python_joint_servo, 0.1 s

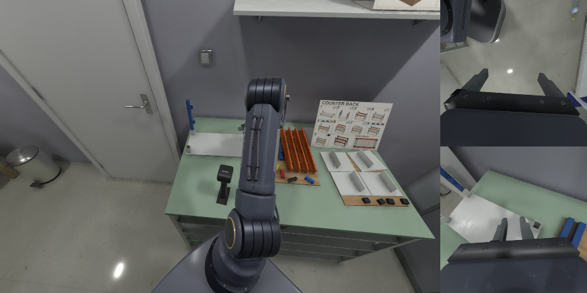R joints 38 36 -35 91 88 45 67, 431 -635 112, 73 -11 -68, -25 -96 -11, 26. L joints 43 -29 -22 123 -21 67 -39, 90 440 253, 0 0 -100, -34 94 0, 110. Torso joints 414. Base. Head -45 48. Camera 26 -57 742, 47 -47 -75, -71 -71 0
right.servo_j([0.659, 0.622, -0.614, 1.582, 1.545, 0.793, 1.163])
right.gripper.move(0.026)
left.servo_j([0.747, -0.514, -0.381, 2.151, -0.361, 1.171, -0.676])
left.gripper.move(0.110)
torso.move(0.414)
base.move(0.000, 0.000, 0.000)
head.move(-0.787, 0.842)

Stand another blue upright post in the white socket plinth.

right.servo_j([0.654, 0.603, -0.650, 1.623, 1.561, 0.692, 1.223])
head.move(-0.784, 0.842)
